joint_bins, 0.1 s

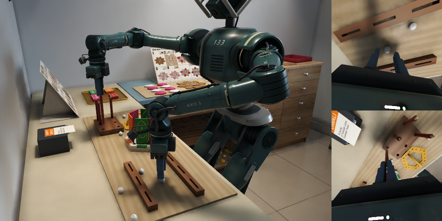R joints 99 28 -96 72 -82 91 -96, 563 -166 986, 1 0 -100, -66 -75 0, 5. L joints 87 53 -104 95 87 -74 12, 475 283 833, -1 0 -100, -51 -86 0, 38. Torso joints 368. Base. Camera 754 944 1294, -39 -86 -34, -91 41 -1

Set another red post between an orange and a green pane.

133 122 131 128 132 133 147 0 128 128 128 128 128 128 128 88 128 128 128 128
